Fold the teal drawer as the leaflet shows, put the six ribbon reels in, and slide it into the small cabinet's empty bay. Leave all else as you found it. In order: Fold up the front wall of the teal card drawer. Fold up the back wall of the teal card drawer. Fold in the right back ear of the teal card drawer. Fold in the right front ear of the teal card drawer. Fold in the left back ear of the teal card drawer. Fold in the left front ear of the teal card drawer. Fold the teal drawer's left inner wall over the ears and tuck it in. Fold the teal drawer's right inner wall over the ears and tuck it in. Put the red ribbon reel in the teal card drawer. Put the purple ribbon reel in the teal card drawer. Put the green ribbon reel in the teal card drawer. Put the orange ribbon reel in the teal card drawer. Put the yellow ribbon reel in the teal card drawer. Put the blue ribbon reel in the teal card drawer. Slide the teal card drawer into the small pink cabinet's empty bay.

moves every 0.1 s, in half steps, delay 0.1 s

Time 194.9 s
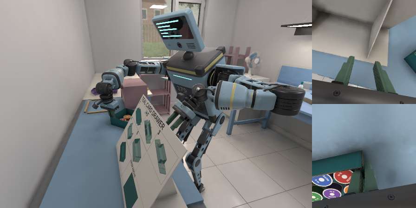C522 R427617467508598516411500546006e449545529 L512595402433570476466500594041e617552382

R500428504500504500500e501456510
R501406510500506500500e502446518
R502396516500510500500e503442521
R500396522501514498500
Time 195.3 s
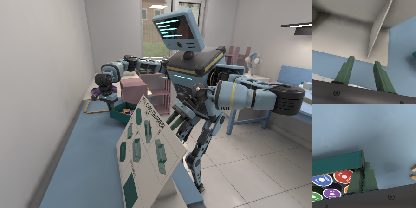C522 R427603468508599515412499548006e449537531 L512595402433570476466500594041e617551382

R494394527501514498500
R489400531501514498500
R483402537500516500500
R473408545500516500500
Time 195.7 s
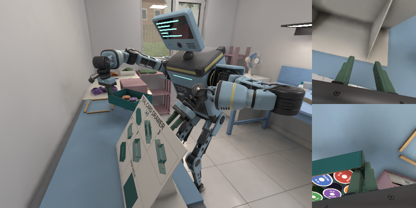C522 R426577475510598514419499559006e451523539 L512595402433570476466500594041e617552382

R461418553499516497500
R449434560499516497500
R438458567500514500500
R430480571502516501500
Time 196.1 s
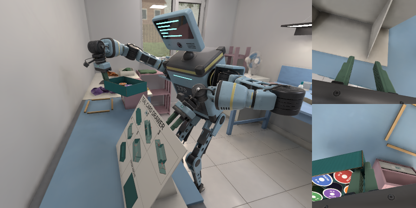C522 R418562485512598513426500567006e451520544 L512595402433570476466500594041e617552382

R426506574500516500500
R429524573500514500500
R432536572500516500500e486522522
R437544571500516500500e486524522
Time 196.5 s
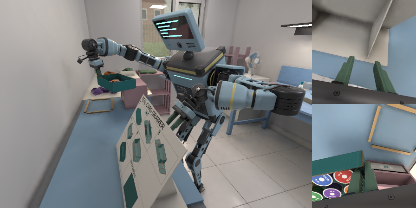C522 R402562502513598512434500575006e448522550 L512595402433570476466500594041e617552382

R442550572500514500500e485530524
R445552574500514500500
R452554578498516499500
R457552582498516499500
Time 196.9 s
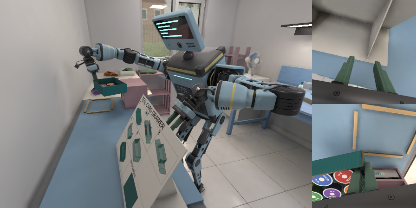C522 R389573518514598510443499582006e445529555 L512595402433570476466500594041e617552382

R463550586500516500500
R471548589501516498500
R480542594500514500500
R487534597500514500500
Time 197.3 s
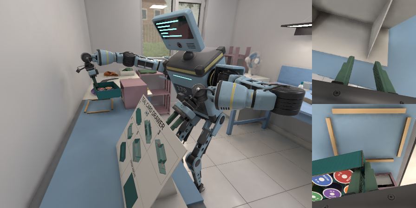C522 R380584538515598508454500589006e442536564 L512595402433570476466500594041e617552382

R496524598498514499500
R505516589498514499500
R506510568500512500500
R506506547
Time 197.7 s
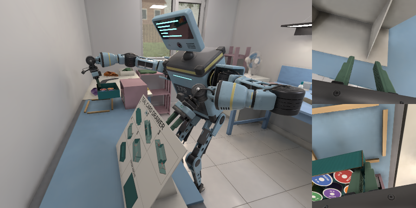C522 R379590559516598506464500593006e443538580 L512595402433570476466500594041e617552382

R503502521498502499500
hold
hold
hold
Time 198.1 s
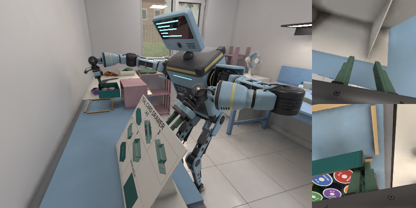C522 R380591565516599506467500594006e444538585 L512595402433570476466500594041e617552382

hold
R516500508
R532500516501502498500e520488551
R542500520e522488557
R547500519e526496562
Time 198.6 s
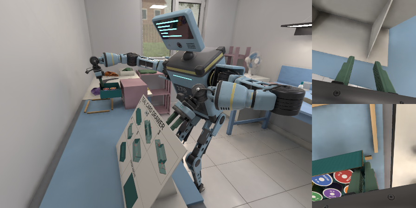C522 R383592567516598506468499595006e446537591 L512595402433570476466500594041e617552382

R556502520498500499500e530516574
R562500521e535522575
R569502523e537528572
R570502524e538538567
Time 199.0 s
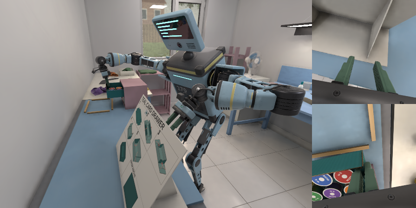C522 R395592571516599506468499595006e453539607 L512595402433570476466500594041e617552382

R561502520e535530553
R548506517
R533506512
R521504509
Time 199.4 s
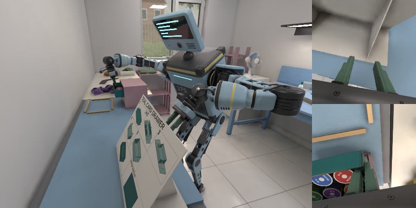C522 R409593576517598505468500595006e462547620 L512595402433570476466500594041e617552382

R512504503
R508504503502498501513
hold
hold
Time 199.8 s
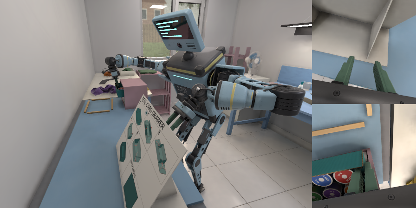C522 R412594577517598506468500595018e463548622 L512595402433570476466500594041e617552382

hold
R501496498
R498486499
R496472500
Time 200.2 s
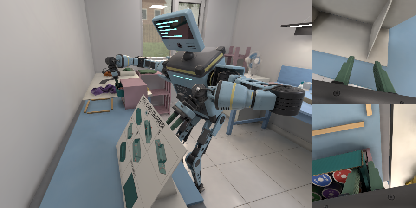C522 R412593577517598506468500595019e463548622 L512595402433570476466500594041e617552382

R492458497
R488452492500500500495
R472468473500500496500
R459492450503500492495
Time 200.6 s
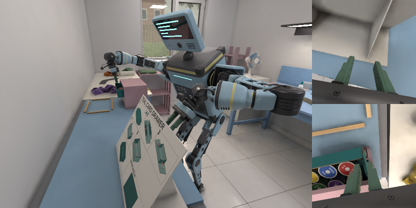C522 R409584575517598506468500595014e461545619 L512595402433570476466500594041e617552382

R462516430504500491500
R476530420504500491500
R500542419504500491500e468490436
R518548424503500492492e478494453
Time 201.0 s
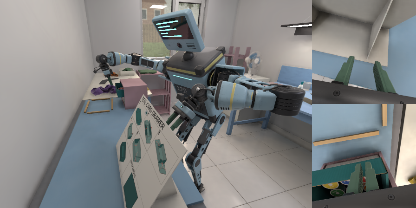C522 R403589559524597508468500595008e451540604 L512595402433570476466500594041e617552382

R529542440e486506474
R533534460501500498500e494508491
R540520486
R546508506
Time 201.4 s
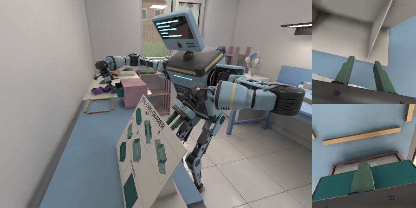C522 R409597548527596510467499595000e448540597 L512595402433570476466500594041e617552382

R548502517498502499500
R548500517
R541498514
R531498511
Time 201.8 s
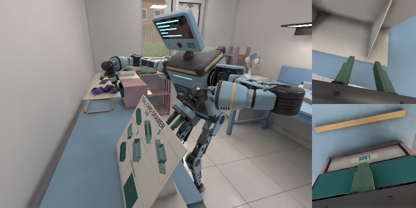C522 R421598551528596509468500595000e453542607 L512595402433570476466500594041e617551382

R525500509
R521500509
R511500505
R504500500
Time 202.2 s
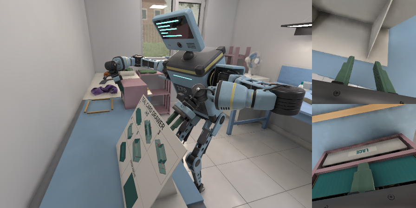C522 R425598553528596509468500595000e455543611 L512595402433570476466500594041e617551382

hold
hold
R480498494500500500510
R462490485500500500524
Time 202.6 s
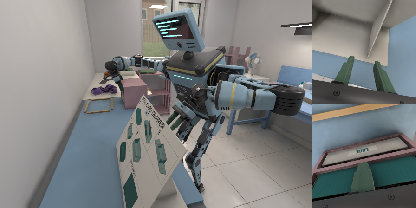C522 R425598553528596509468500595000e455543611 L512595402433570476466500594041e617551382

R454470468
R456450455500500500534e476466442
R475432446e480460442
R498422444502500501534e486462448
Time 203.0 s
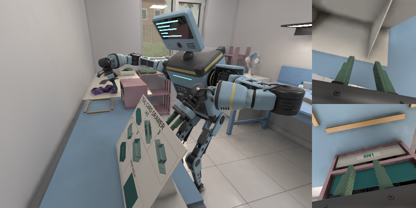C522 R415587543528595509468500595051e449537598 L512595402433571476466500594041e617552382

R506422447e489462450
R505430451500498500515
R505448463
R502468478500500500500
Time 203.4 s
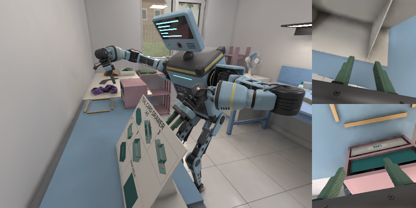C522 R416573533528596510467500595080e448531590 L512595402433570476466500594041e617552382

R501486491
hold
hold
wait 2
L486504500500500500497
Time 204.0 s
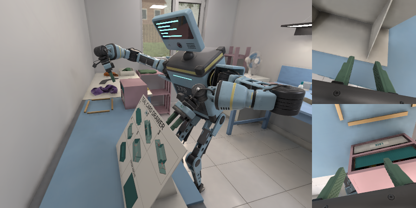C522 R417570531528596510468500595080e447529587 L512595402433570476466500594041e617552382

L467510503500502500495
L446518503
L431524503498502499496
L435528501
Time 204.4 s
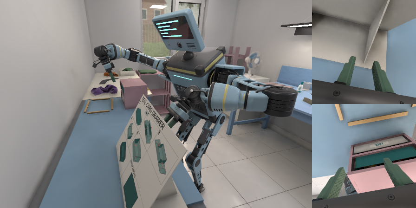C522 R417570531528596510468500595080e447529587 L501599403433571477467500595032e605553380

L446528499500502500496
L457532493
L463534491500500500496e464508500
L470530490
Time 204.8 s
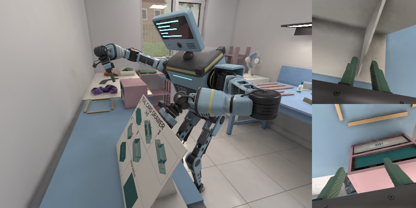C522 R417570531528596510468500595080e447529587 L491605402433571477468500595024e597555379

L478522493
L489512495
R500500500
hold
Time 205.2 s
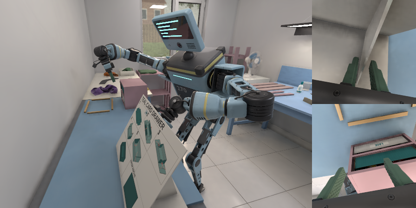C522 R417570531528596510468500595080e447529587 L487609400433571477468500595024e592556380

L502500501500500500477
hold
hold
hold
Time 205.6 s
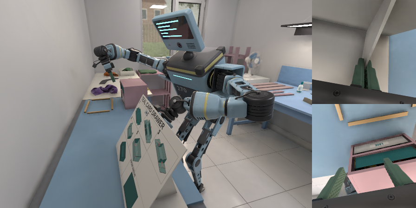C522 R416570531528596510468500595080e447529587 L487609400433571477468500595002e592556380

hold
L505500510500502500500
L509500523
L513500532500504500500
L515500539500504500500
